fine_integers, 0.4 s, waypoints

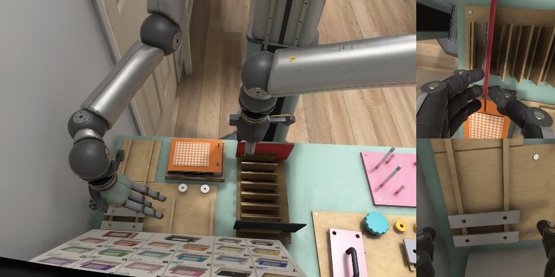R 559 -304 48, 0 2 -100, -20 98 2, 126, tips 0 -76 145, 23 102 129, 0 74 146, -23 103 129. L 326 -29 115, -17 -3 -99, 97 20 -17, 7, tips 0 13 145, 23 -11 147, 0 -12 146, -23 -12 147. Base. Camera 793 0 783, -55 -17 -82, -26 96 -2
55870,-30420,4843,-3150,31218,316,12610,0,-7570,14518,2303,10197,12944,0,7368,14649,-2303,10281,12900,32599,-2883,11544,-19128,-23445,1972,708,0,1285,14457,2303,-1130,14673,0,-1194,14646,-2303,-1164,14691,0,0,0

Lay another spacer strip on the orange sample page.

55820,-30519,3059,-3150,31217,322,11735,0,-6681,14527,2303,10265,12882,0,6483,14653,-2303,10238,12932,32618,-2889,11540,-19120,-23443,1969,0,0,935,14457,2303,-566,14678,0,-694,14646,-2303,-564,14691,-7,-6,0
